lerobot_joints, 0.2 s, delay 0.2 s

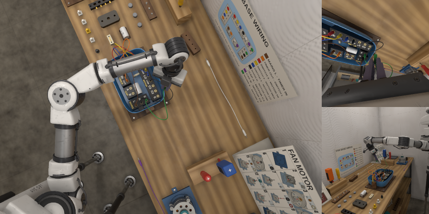R joints -37 104 91 76 -120 -104 127, 765 -33 1052, -34 -8 -94, 20 -98 1, 8. Torso joints 673. Base. Camera 621 -109 1943, 8 5 -100, 58 -82 0
{"j1.pos": -37.5, "j2.pos": 103.8, "j3.pos": 91.0, "j4.pos": 76.3, "j5.pos": -120.2, "j6.pos": -104.5, "j7.pos": 126.9, "grip.pos": 7, "t1.pos": 673.1, "forward.pos": 0.0, "left.pos": 0.0, "turn_left.pos": 0.0}

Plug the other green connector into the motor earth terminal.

{"j1.pos": -40.0, "j2.pos": 98.9, "j3.pos": 92.9, "j4.pos": 72.8, "j5.pos": -129.8, "j6.pos": -108.2, "j7.pos": 119.4, "grip.pos": 0, "t1.pos": 672.2, "forward.pos": 0.0, "left.pos": -0.1, "turn_left.pos": 0.0}
